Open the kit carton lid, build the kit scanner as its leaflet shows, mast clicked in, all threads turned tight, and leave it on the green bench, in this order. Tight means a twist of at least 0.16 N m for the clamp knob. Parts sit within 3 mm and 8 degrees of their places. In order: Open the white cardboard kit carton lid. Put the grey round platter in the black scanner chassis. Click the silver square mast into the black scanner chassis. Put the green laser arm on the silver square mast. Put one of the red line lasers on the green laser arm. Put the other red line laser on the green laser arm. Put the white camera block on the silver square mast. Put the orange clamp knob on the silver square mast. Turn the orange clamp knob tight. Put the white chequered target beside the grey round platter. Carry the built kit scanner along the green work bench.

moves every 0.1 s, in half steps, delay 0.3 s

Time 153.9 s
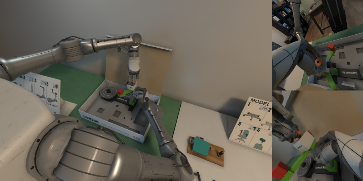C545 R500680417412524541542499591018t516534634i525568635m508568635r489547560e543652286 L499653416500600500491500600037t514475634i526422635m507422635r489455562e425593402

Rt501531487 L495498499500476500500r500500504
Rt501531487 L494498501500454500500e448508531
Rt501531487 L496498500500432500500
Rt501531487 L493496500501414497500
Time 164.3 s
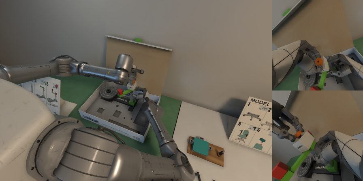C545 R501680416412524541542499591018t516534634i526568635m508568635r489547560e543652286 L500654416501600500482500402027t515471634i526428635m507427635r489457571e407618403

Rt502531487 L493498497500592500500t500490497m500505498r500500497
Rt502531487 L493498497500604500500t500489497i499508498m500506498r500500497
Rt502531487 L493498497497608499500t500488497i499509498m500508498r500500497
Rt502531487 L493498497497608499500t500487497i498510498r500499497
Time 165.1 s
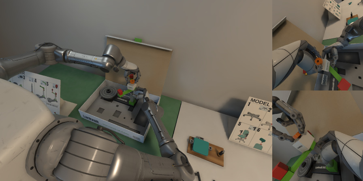C545 R500680416412524541542499591018t516534634i526568635m508568635r489547560e543652286 L499654416499600501400499492024t515469633i526429636m507427635r489456563e386603415

Rt502531487 L496498500498598501500t500488496m500508497
Rt502531487 L496498500498604501500t500488497r500498499
Rt502531487 L496496498498604501500t500488497
Rt502531487 L498496497498596501500t500488497
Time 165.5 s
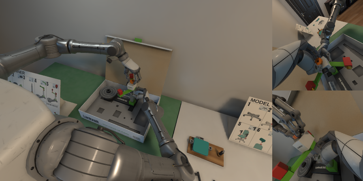C545 R500680416412524541542499591018t516534634i526568635m508568635r489547560e543652286 L499654417500600501420499560024t515469633i526429635m506428635r489455561e396597415

Rt502531487 L497496495499578503500t500493499i499504499m500504499
Rt501531487 L495496496501556502500t500499500i500499500m500499500r500501500
Rt501531487 L495498496t500500499
Rt501531487 L495498496501492502500t500500499i500499500m500498500e502494499
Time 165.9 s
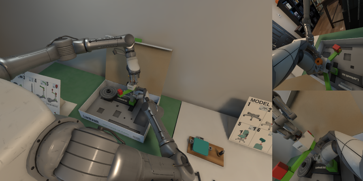C545 R500680416412524541542499591018t516534634i526568635m508568635r489547560e543652286 L500654417501600500477500597025t515470634i526429635m506428635r489453560e419594405

Rt501531487 L493498497501460502500i500499500
Rt501531487 L493496500500434500500t500499500i500498500m500498500
Rt501531487 L495498499499414498500t499504500i500494500m500495500r500500501
Rt501531487 L495498499499400498500t499506501i500493500m500494500r500502505e392514541
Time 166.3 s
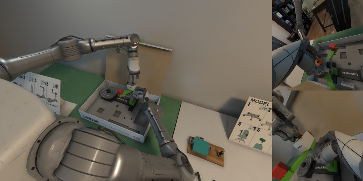C545 R501680416412524541542499591018t516534634i526568635m508568635r489547560e543652286 L499654417500600501475499597028t515472633i526428635m506426635r489454560e418594406

Rt501531487 L495498496499396498500r500503507
Rt501531487 L497496495500400496500m500498500r500502507
Rt501531487 L496498493500406496500r500500506e435510513
Rt501531487 L498498492500406496500t500501500e455564494
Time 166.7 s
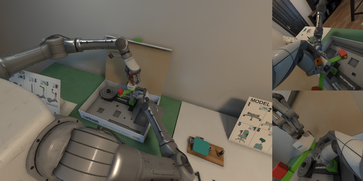C545 R500680416412524541542499591018t516534634i526568635m508568635r489547560e543652286 L499654417498600501418498557040t514477634i526421635m506420635r489456565e396595415

Rt501531487 L500498493500404496500e479594480
Rt501531487 L501498495501398497500r500500501
Rt501531487 L502496496501394497500t500498500i500502500m500501500
Rt501531487 L502498496503392498500t501495500i500505500m500505500
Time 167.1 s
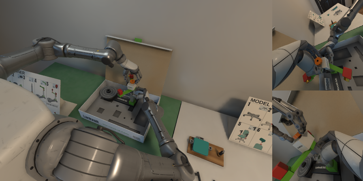C545 R500680416412524541542499591018t516534634i526568635m508568635r489547560e543652286 L499654416499600500400499490041t514478634i526420635m506420635r489456571e386605414

Rt501531487 L503498498504394500500m500508500
Rt501531487 L502498499503400501500t501496500i500505500m500504500
Rt501531487 L502496499503412501500t501497500i500505500m500505500
Rt501531487 L500496500503434501500t501497500i500505500m500499500e563510469
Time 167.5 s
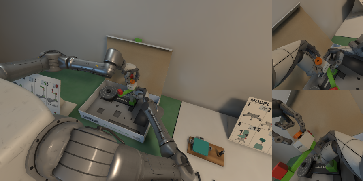C545 R500680416412524541542499591018t516534634i526568635m508568635r489547560e543652286 L499654416500600499437500422033t515474634i526424635m506424635r489457571e395617408

Rt501531487 L497498499503458501500t499500500i499501500m500501500e541490487
Rt501531487 L496498500503490501500t500495499i499502499m500503499r500500499
Rt501531487 L496496498501524502500t501489497i499505498m500506498r500500497
Rt501531487 L495498496501554502500t501489497
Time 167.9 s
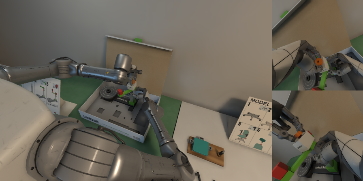C545 R500680416412524541542499591018t516534634i526568635m508568635r489547560e543652287 L500654416501600500482500402028t515471634i526428636m506425635r489457571e407620402

Rt501531487 L493498497500576500500t500490497i499506498m500505498r500500497e434478534
Rt501531487 L493496497499594498500t500489497i499507498m500506498r500500497
Rt501531487 L495496499499604498500t500488497i499508498m500508497r500500497
Rt501531487 L495496499499608498500t500489497r500500497
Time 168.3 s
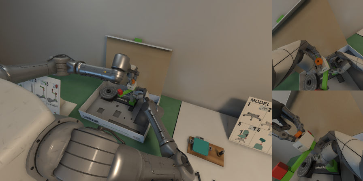C545 R500680416412524541542499591018t516534634i526568635m508568635r489547560e543651286 L500654416499600501449500414025t515469633i526428635m506427635r489456568e399616407

Rt501531487 L495496499499606498500t500488497r500499497
Rt501531487 L495496499497604499500t500489497r500499497
Rt501531487 L496498500497598499500t500488497r500499497
Rt501531487i498487496 L496498500497596499500t500489497r500499498
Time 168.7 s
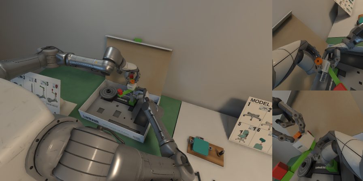C545 R500680416412524541542499591018t516534634i526568635m508568635r489547560e543651286 L499654416499600501403499475025t515469633i526428635m506427635r489456564e386607414

Rt501531487 L496496500497596499500t500488497m500507498
Rt501531487 L496496500497600499500t500489497r500498499
Rt501531487 L497496499497606499500t500489497
Rt501531487 L498496497498602501500t500489497
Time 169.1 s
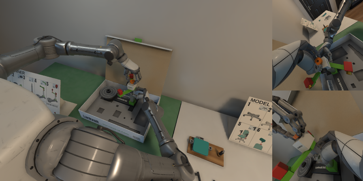C545 R500680416412524541542499591018t516534634i526568635m508568635r489547560e543651286 L499654416499600501411499546025t516468633i526428635m506427635r489455561e392597415

Rt501531487i498487495 L497496495500594500500t500489497
Rt501531487 L497496495501576502500t500495499i499503499m500503499
Rt501531487 L497496495499554503500t500499500i500499500m500499500
Rt501531487 L496496493499530503500t500499500
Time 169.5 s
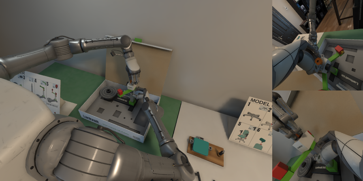C545 R500680416412524541542499591018t516534634i526568635m508568635r489547560e543651286 L499654417502600500465500594025t515469633i526429635m506427635r489453560e414596408

Rt501531487 L494496494501512502500t500499500i500498500m500498500
Rt501531487 Lt500499499m500498500
Rt501531487 Lt500500499i500498500m500498500
Rt501531487 Lt499504499i500495500m500495500r500501501
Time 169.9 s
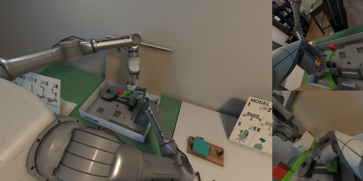C545 R500680416412524541542499591018t516534634i526568635m508568635r489547560e543651286 L499654417501600500491501600028t515471634i526427635m506426635r489453560e425593402

Rt501531487 Lt499506500r500502505
Rt501531487 Lt499507500i500496500r500503507
Rt501531487 L496498498500494500500t499503501r500502507
Rt501531487m498486494 L496498498500480500500r500501506
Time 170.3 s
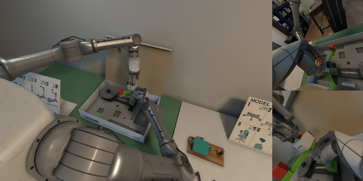C545 R500680416412524541542499591018t516534634i526568635m508568635r489547560e543651286 L500654416501600500491500600037t514475633i526423635m506421635r489454562e425593402

Rt501531487 L495498499500462500500i500499501e454506528
Rt501531487 L493498500500438500500
Rt501531487 L493498500502418499500r500500501
Rt501531487 L493498500501404497500
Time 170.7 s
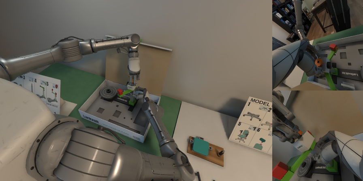C545 R500680416412524541542499591018t516534634i526568635m506568635r489547560e543651286 L500654416500600500477500597042t514478634i526420635m506421635r489457570e419594405

Rt500531487 L495498499501396497500e393506536
Rt500531487e493506504 L496496498498400497500
Rt500531487 L496498493498404497500e432504515
Rt500531487 L498498492500404496500e449544500
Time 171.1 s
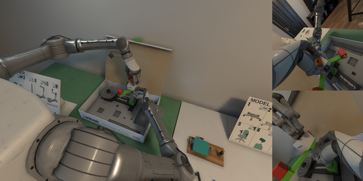C545 R500680416412524541542499591018t516534634i525568635m506568635r489547560e543651286 L499654417498600501415498553042t514478634i526420636m506421635r489457571e397596414

Rt500531487 L500498493501400495500e472568489
Rt500531487 L500498496502396496500
Rt500531487 L501498495501394497500t500498500i500503500
Rt500531487 L502498496501392497500t501495500i500506500m500504501
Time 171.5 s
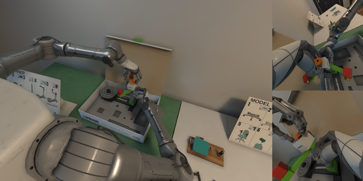C545 R500680416412524541542499591018t516534634i525568635m506568635r489547560e542652286 L499654416499600500400499492042t514478634i526420636m506421635r489457571e386603415

Rt500531487 L502498499502392499500t501495500i500507500m500507501
Rt500531487 L502498499503400501500t501495500i500507500m500505500
Rt500531487 L502498499504412502500t501496500m500505500
Rt499531487 L499498498504432502500t501496500i499501499m500501499e566510470
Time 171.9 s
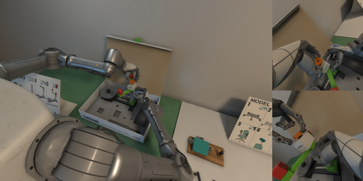C545 R500680416412524541542499591018t516534634i525568635m506568635r489547560e542652286 L500654416501600498436499423033t514474634i526425636m506424636r489457571e394614409

Rt499531487m500486494 L497498499503454501500t500499499i499503499m500502499
Rt499531487 L495498499503488501500t500493498i499506498m500504498r500500498
Rt499531487 L495498499501520502500t501487497i499509498m500508498r500500497
Rt499531487 L493498497501552502500t501485496i499510498m500508498r500500497
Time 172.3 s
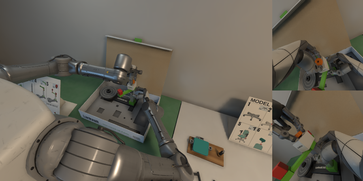C545 R500680416412524541542499591018t516534634i525568635m506568635r489547560e542652286 L500654416501600500483500401027t515471634i526429635m506426635r489457571e407618403

Rt499531487 L493498497500576500500t501485496r500500497e437476535
Rt499531487 L493498497500592500500t501485496i498511497m500508497r500500497
Rt499531487 L493498497500602500500t501486496r500500497
Rt499531487 L493498497499608498500t500487496i498510497r500500497
